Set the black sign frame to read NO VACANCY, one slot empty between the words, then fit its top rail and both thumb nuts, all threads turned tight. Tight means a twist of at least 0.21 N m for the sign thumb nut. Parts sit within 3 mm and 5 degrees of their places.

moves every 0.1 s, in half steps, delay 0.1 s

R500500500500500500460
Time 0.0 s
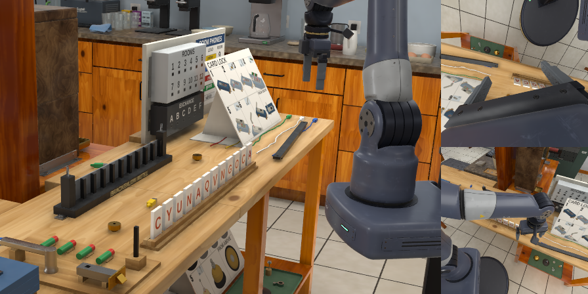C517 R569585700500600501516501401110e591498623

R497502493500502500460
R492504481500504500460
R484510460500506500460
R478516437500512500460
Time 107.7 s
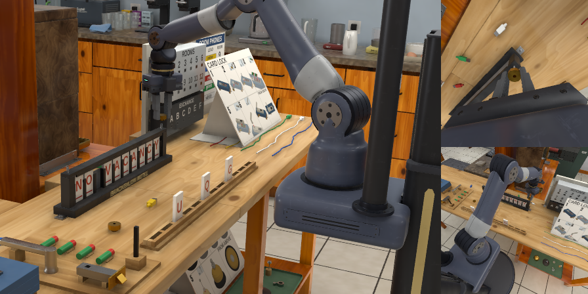C517 R463617714500600500577500563026e523523667

hold
hold
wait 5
R502502502
R502508502
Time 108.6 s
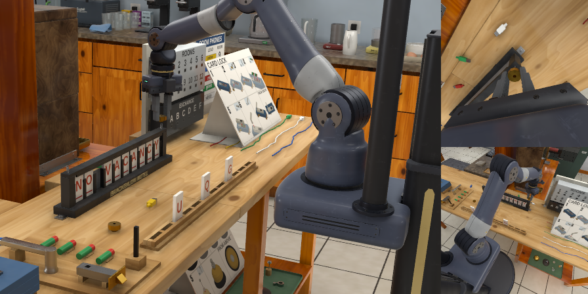C517 R463618714499600500577500563026e523523667

R502512500
R502512500
R502512500
R502512500
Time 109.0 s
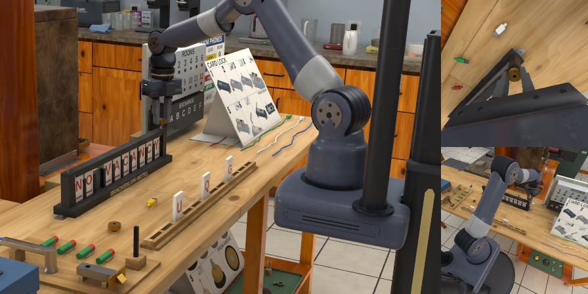C517 R463621715499600500577500563026e522524668

R502510500
R502506500
R502504500
hold
hold
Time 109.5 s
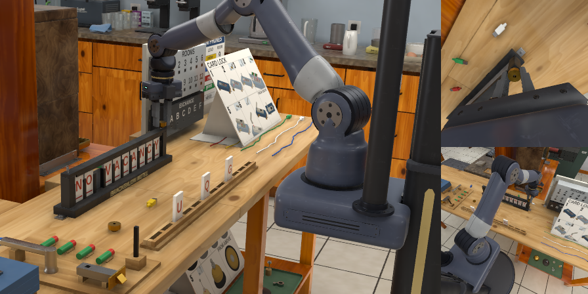C517 R463622715499600500577500563026e522525668

R502504500500546500500
R502504500500592500500
R502504500498608500500
R502504500498612500500
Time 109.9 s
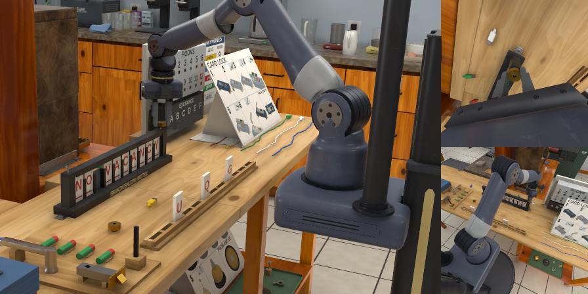C517 R463622715499600500599501514026e522525668

R504504499500612498500
R504502499500612498500
R504502499500610498500
R504502499500612498500
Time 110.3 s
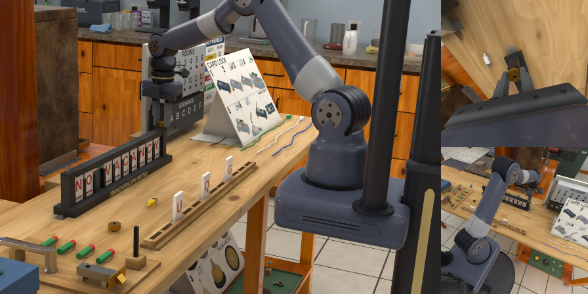C517 R463622715499600500577501436025e522525668

R504502499500612498500
R504502499500612498500
R504502497500610498500
R504502497498612498500
